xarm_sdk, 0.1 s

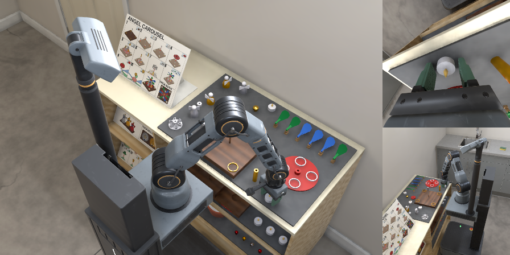R 342 -256 28, -1 0 -100, 21 98 0, 50. Base. Camera -457 -639 1421, 46 46 -76, 69 -72 -2
arm.set_servo_cartesian([341.5, -256.3, 28.4, -180.0, -0.4, 167.6])
arm.set_gripper_position(453)
base.move(0.0, 0.0, 0.0)

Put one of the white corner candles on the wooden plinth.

arm.set_servo_cartesian([341.4, -255.9, 28.5, -180.0, -0.4, 167.6])
arm.set_gripper_position(281)
